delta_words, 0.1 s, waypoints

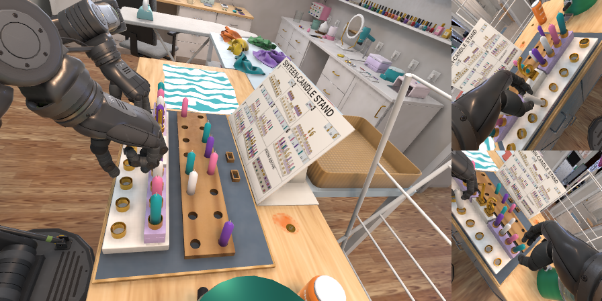R -94 292 288, 0 100 0, 82 0 57, 29, tips 15 25 124, 24 68 125, 6 69 125, -10 40 66, -22 39 60. L -165 373 526, 0 100 0, -97 0 26, 12, tips 15 -33 124, 24 -59 126, 6 -60 125, -10 -42 56, -22 -42 51. Base. Camera 508, 13 62 77, 98 -20 0

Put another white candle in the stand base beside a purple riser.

R left 1 tipnear 1 close 1t499501500i500500500m500499500r500500500l500500500 L down 5 near 1 tipaway 0 close 12t502484495i499508497m500507497r500501500l501501501 B500500500
